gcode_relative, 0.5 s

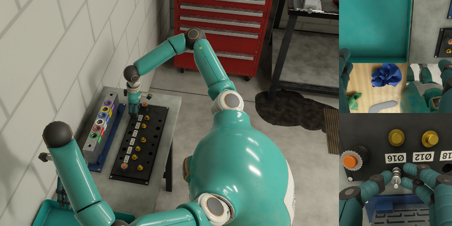R 481 -319 37, -1 2 -100, -6 100 2, 12, tips 0 -13 145, 12 19 146, -12 14 145. L 469 257 335, 0 0 -100, 0 -100 0, 126, tips 0 75 145, 12 -74 147, -12 -74 147. Base. Camera 42 757 1305, 17 -65 -74, -97 -24 -1

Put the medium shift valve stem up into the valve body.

T1 G91 G1 X23.7 Y50.0 Z70.2 A0.0 B0.0 C0.0 S0.0
